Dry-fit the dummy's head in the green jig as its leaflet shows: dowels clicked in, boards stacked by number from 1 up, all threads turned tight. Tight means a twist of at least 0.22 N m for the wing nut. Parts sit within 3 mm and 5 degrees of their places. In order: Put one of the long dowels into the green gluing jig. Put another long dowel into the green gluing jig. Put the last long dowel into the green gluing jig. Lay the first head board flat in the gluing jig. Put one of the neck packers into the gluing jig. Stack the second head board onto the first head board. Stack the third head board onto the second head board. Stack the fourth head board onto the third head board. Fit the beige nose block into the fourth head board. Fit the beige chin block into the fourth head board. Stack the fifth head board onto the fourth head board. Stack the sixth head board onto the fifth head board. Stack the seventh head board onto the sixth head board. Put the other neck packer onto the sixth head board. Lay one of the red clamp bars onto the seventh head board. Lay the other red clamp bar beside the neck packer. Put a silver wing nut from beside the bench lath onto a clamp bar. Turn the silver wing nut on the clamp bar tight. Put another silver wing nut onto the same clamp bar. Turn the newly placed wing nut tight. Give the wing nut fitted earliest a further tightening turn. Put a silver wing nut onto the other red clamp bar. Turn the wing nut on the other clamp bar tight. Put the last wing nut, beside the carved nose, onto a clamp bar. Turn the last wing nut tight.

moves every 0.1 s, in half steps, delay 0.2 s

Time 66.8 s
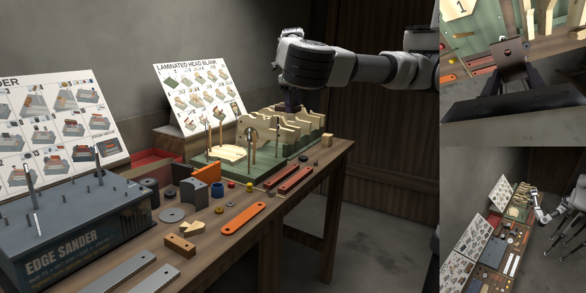C519 R559551506508599510563487577052e546507411

R423540458
R442544469
R468548483
R487546494
R498530499
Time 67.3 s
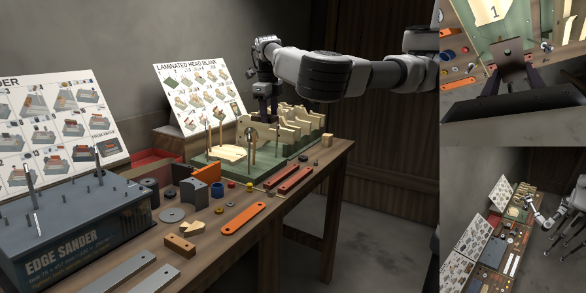C519 R539558494508599509563487577052e551512401

hold
R500500500
hold
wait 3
R496508500
R490516502499498502500
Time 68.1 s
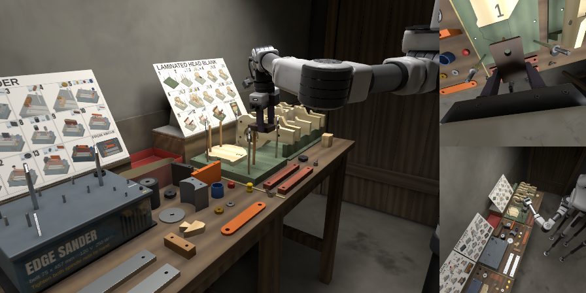C519 R537564493508599509563488577052e551515400

R492520503
R497516501
R500510500
hold
hold
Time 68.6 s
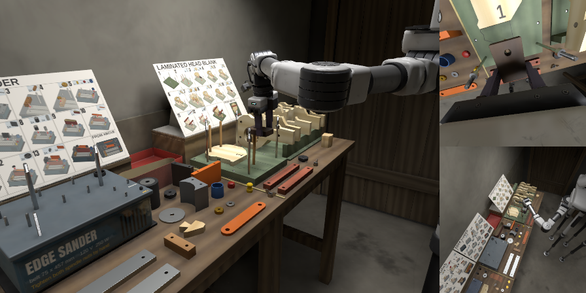C519 R536568494507599509562489577052e551516400

hold
R500524500
R500548500e502534501
R500566500e503540497
R499568502e504540502
R499568502e504536502
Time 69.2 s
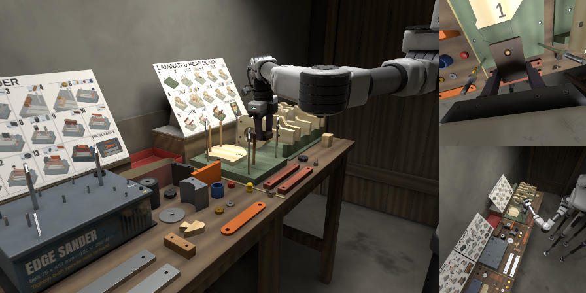C519 R536573494507599509562489577052e551520400

R499568502e504532502
R500568500
R499564502
R499548502
R500532500500500500512
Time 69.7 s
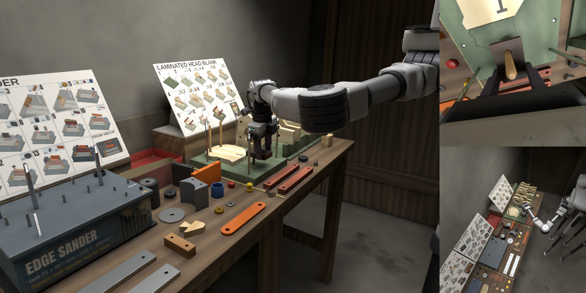C519 R535590494507599509562489577052e552529401

R500514500
R500504500
hold
hold
hold
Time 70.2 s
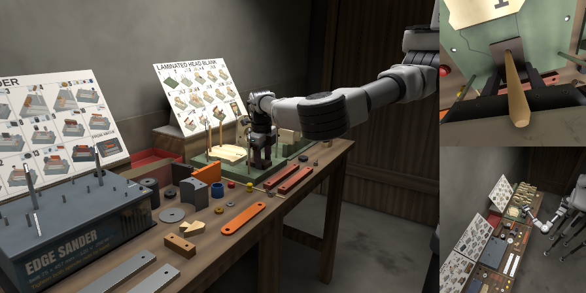C519 R535598494507599509562489577052e552532401

hold
hold
R499468497
R496432498502500501496
R498402508
R506394520501500503491
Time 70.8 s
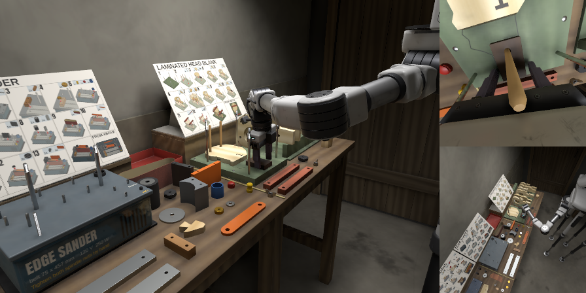C519 R535593494507599509562489577064e552531401

R510388531501500503500e482446525
R512388536501500503495e481448531
R514390542503500503500e479448536
R515398544502500505494e482448538
R521418554502500505500
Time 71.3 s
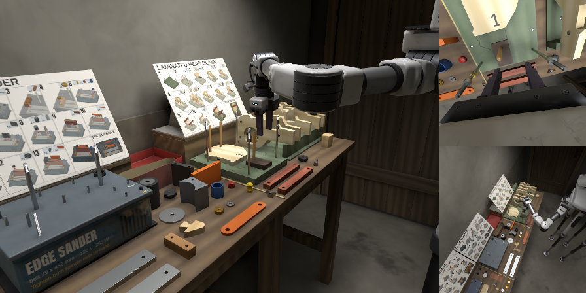C519 R537566500504599510562489577050e549518404

R528442568502500505494
R538474586503500508500
R545494598503500508495
R551508605504500511500
R550512607504498511495
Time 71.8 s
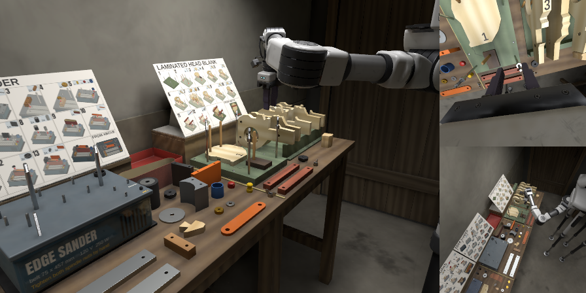C519 R544550518498599512563491577033e544507418

R549514609504498511500
R551514609505500509500
R552514608505500509500
R550514607505500509500
R549512609506500511500e520504615
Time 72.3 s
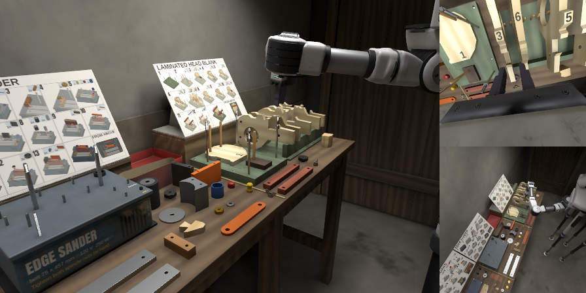C519 R557553545490598515563494577028e541503446

R551514609506500511500e527504614
R552514608504500511500
R550512607504500511500
R547512608504500511500
R542514610505500509500
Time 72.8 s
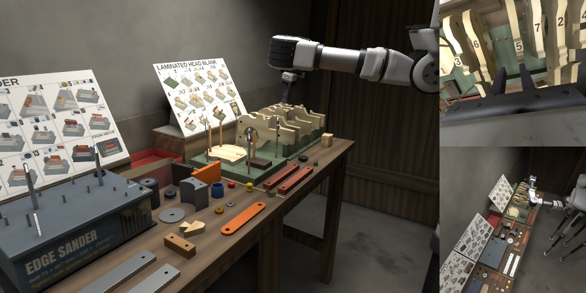C519 R570557573481597518563498577028e546503475

R537514610505500509500
R531516600505500509500
R519526568504500506500
R507536532503500503500
R498528508
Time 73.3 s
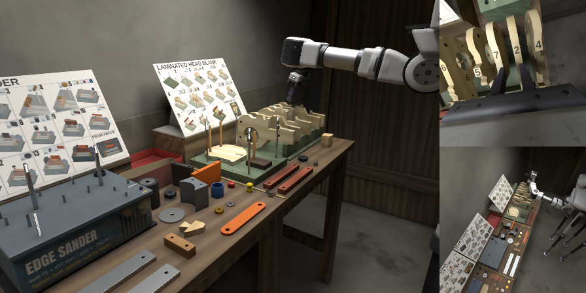C519 R580560599474594521563500578028e561504501

R497512501
hold
hold
hold
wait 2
E507500
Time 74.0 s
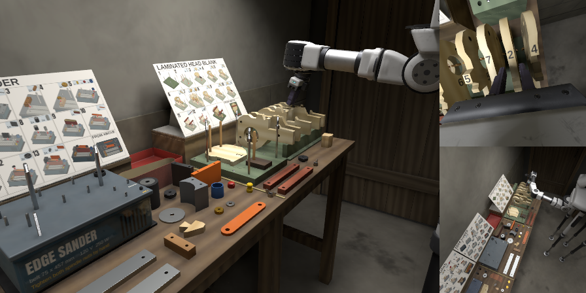C519 R581565601473594522563500578028e564506504

E528500
E559500
E594500
E625500
E645500
E654500
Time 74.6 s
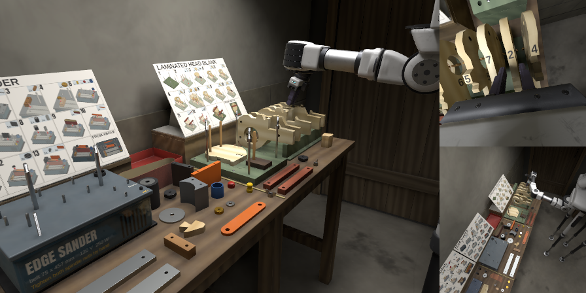C519 R581565601473594522563500578028e564506504

E649500
E631500
E603500
E566500
hold
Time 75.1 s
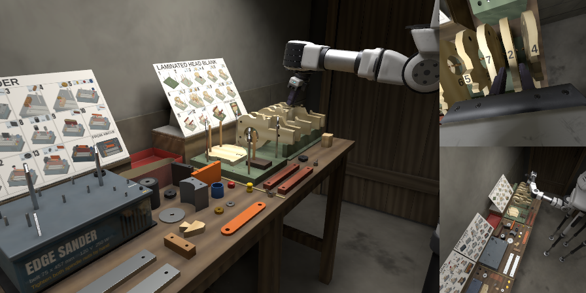C519 R581565601473594522563500578028e564506504

hold
hold
hold
hold
hold
E499500
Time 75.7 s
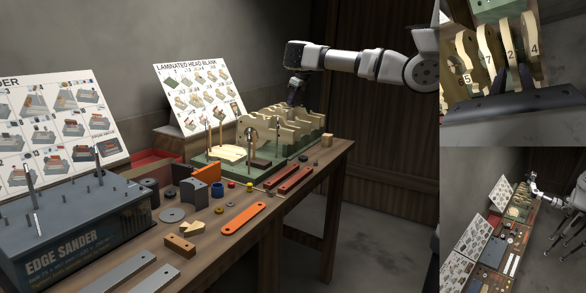C519 R581565601473594522563500578028e564506504

E488500
E464500
E430500
E396500
E368500
E351500
E347500
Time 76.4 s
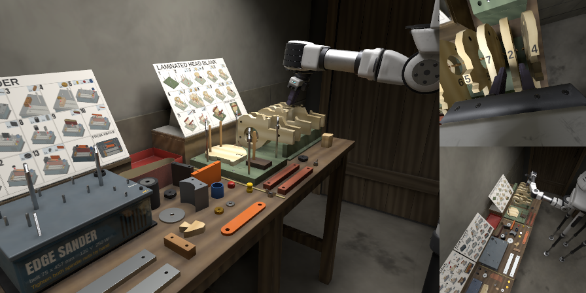C519 R581565601473594522563500578028e564506504

E355500
E376500
E408500
E445500
hold
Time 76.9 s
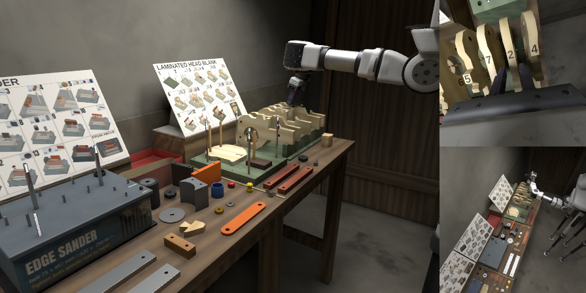C519 R581565601473594522563500578028e564506504

hold
hold
hold
hold
hold
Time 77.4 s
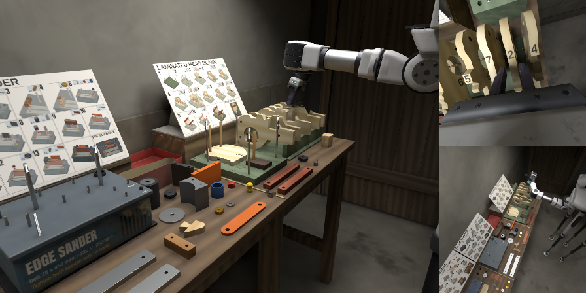C519 R581565601473594522563500578028e564506504

R500522500496498503500
R499546502491496505500
R499558502
R500550500
R499530497
hold
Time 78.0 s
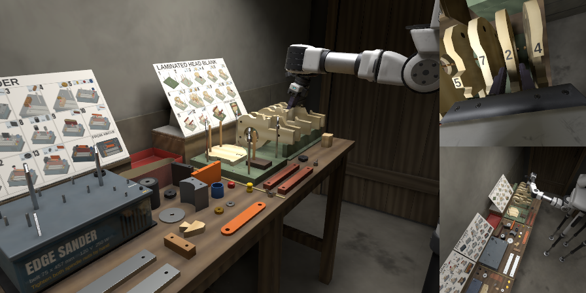C519 R580573602471594518562504579028e566509507

hold
R500500500500500500472
hold
hold
hold
R500500500
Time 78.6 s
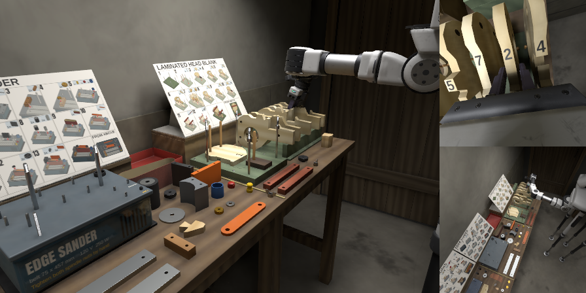C519 R580576601471594518562504579021e566511506

hold
hold
hold
R496468498
R495438497500500500500
R491418491510500492500
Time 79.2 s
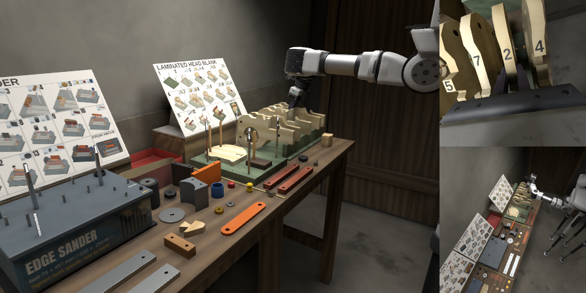C519 R581576602472594519562503578018e565511506

R489426482524498482500
R482448472542498467500
R477470465560500453500
R471480458567502445500e414608325
R472476456570502444500
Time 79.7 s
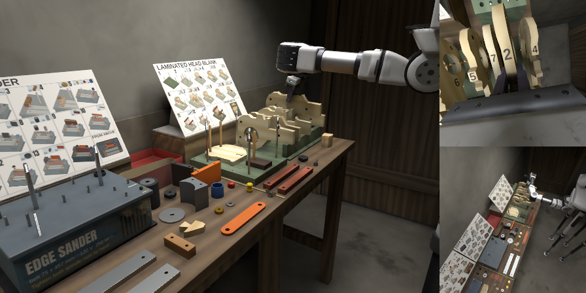C519 R578560597487591538560477576018e556507494

R472472456570502444500
R470470455570500444500
R467468452570500444500
R464468450567500445500
R455470444559500453500
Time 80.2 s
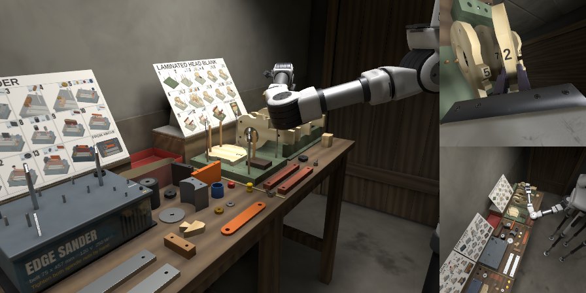C519 R570554586524550583533415541018e544540453

R447472438548500463500
R439476427531500475500
R433480420517500486500
R429484416e527524462
R427486415503502499500e513510462
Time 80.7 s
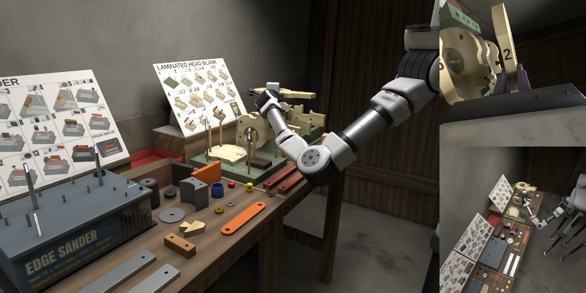C519 R557547570532502595502400502018e563573433

R425486414e504498462
R425486414
R426492413
R428498413
R427508415
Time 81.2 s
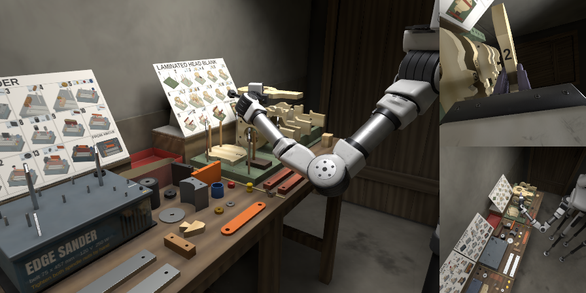C519 R538543548532499595500400499018e567576423

R427518415
R430528414
R431534415
R431538415
R434538419
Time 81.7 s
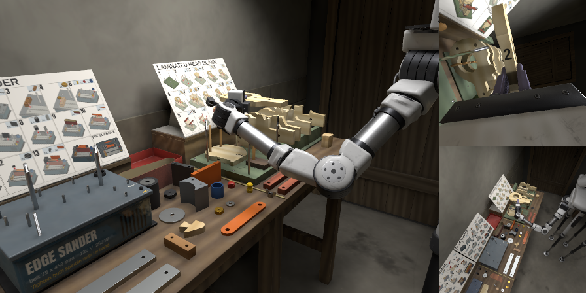C519 R519547525533500594501400499018e568574416

R448542436
R463544456
R482550481
R494548495
R502532501
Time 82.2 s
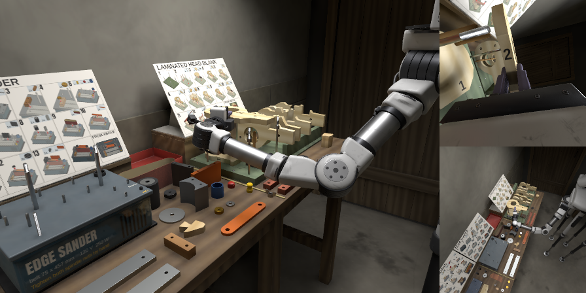C519 R506558509533500594501400499018e567571413

R502512501
hold
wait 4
R501508498501500498500
R500518496
R499524497
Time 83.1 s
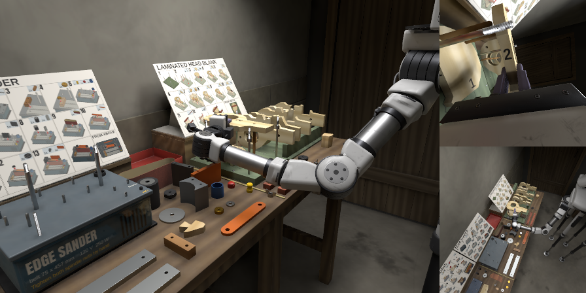C519 R506563509533500594501400500018e568573414

R498522499
R499522502
R498522499
R500514500
hold
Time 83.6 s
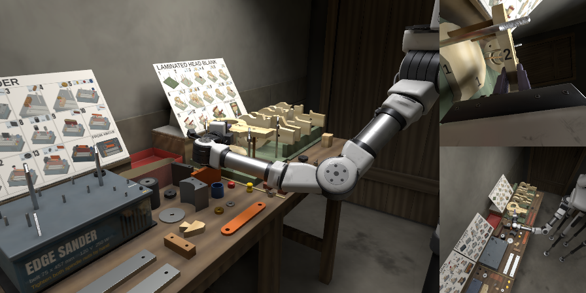C519 R506569509533500594500400500018e569574415

hold
hold
R500498500500502500510
R500500500500502500506
hold
hold
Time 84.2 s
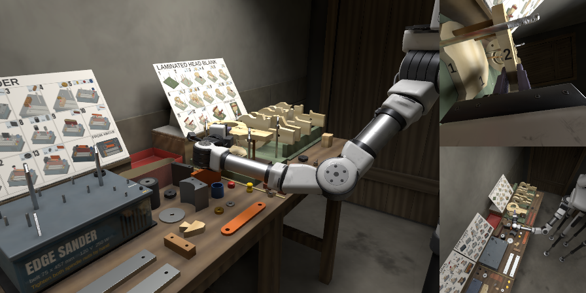C519 R506570509533500594500400500018e569575416

R500498500
hold
R498502499495500502506
R498510499482498505500
R499518497472498509513
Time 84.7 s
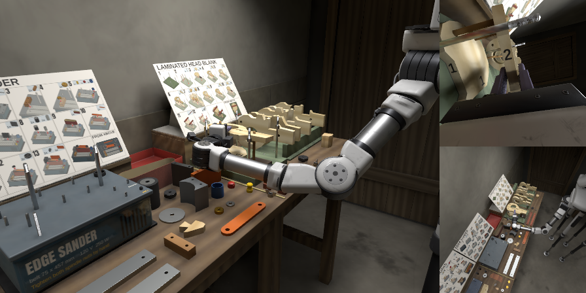C519 R506571509534500594500400500024e569574416

R501522498469500510500
R499524497471500511519
R500526500471500511500
R500524500468500512506
R500524500468502512500
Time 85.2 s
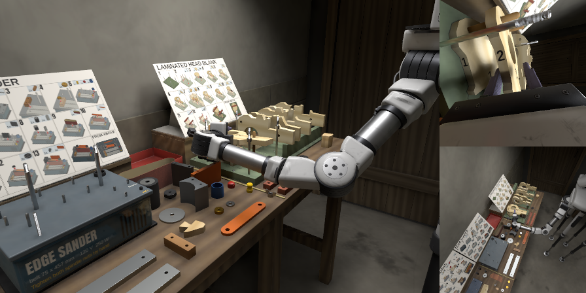C519 R506575508532522592507402521044e566570412

R501524498468500512505
R500524500469500510500
R500524500469500510504
R500524500469500510500
R499522497471500511503
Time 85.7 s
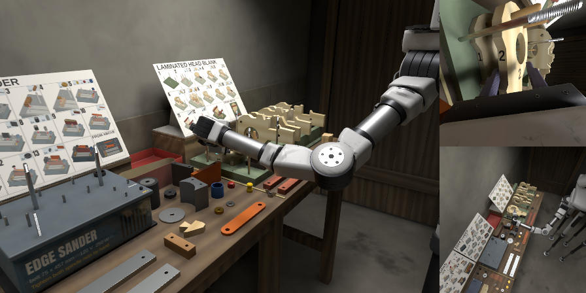C519 R506581508529549582516413547055e562562408

R499518493473500510500
R498510490479500508500
R497498488
R495488487
R494478484
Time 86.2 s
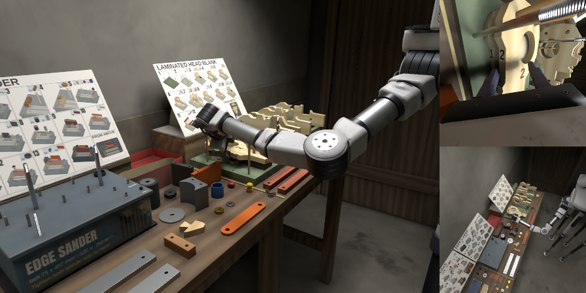C519 R505586507524570568523428566062e558555407

R494468484
R494456484
R495460487
R497476492
hold
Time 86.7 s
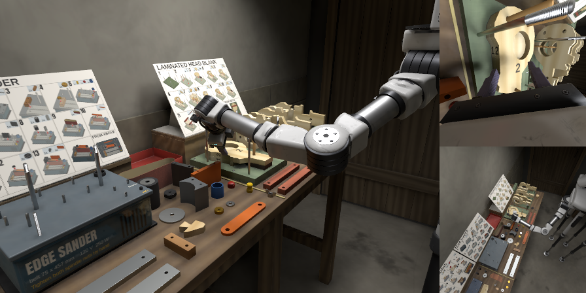C519 R504580504524571567523429567062e557551405

R500500500
hold
R502486501500500500497
R503462503499500502497
R514450522494502508500
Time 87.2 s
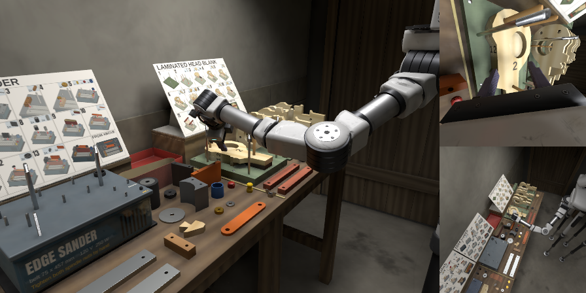C519 R504577503524570567523429567062e557550404

R535456547488504521500
R551470570482506529470
R559476578480506535500
R560478581480506535482e468452536
R558478580478506534500e464446549
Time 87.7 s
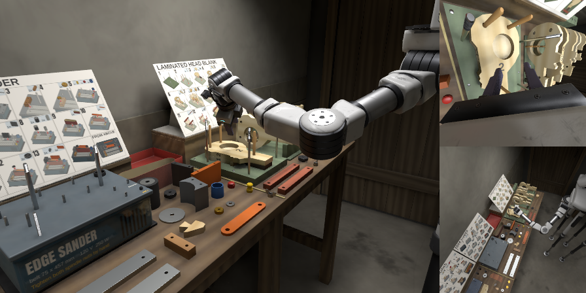C519 R511567513514579559535440572038e554542405

R560480581476508533500
R560478581474508532500
R560478581474508532500
R558476580473510529500
R555478576474510528500
